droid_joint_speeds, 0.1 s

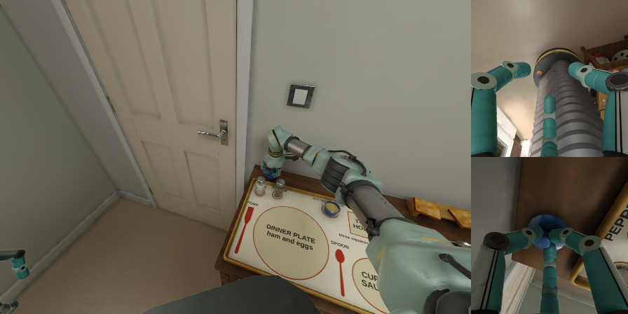R joints 67 31 -72 49 -144 88 42, 661 -358 29, 17 -11 -98, -63 75 -20, 11, tips 0 -18 146, 7 4 146, -13 8 146. L joints 101 84 -103 126 -124 106 -12, 338 412 189, 0 0 -100, 94 -35 0, 53, tips 0 35 146, 30 -18 147, -30 -17 146. Torso joints 466. Base. Head -15 40. Camera 108 -21 652, 74 -20 -65, -27 -96 0

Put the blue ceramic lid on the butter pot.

[0.05, 0.07, -0.03, 0.16, -0.02, 0.11, 0.04, 1.00, 0.000, 0.000, 0.000, 0.000, 0.000, 0.000, -0.010, -0.004, -0.006, 0.00, 0.01, 0.00, 0.01, 0.00, 0.00, 0.00, 0.62, 0.000, 0.000, 0.000, 0.000, 0.000, 0.000, 0.000, 0.000, 0.000, 0.000, 0.000, 0.000, 0.00, 0.00, 0.00]
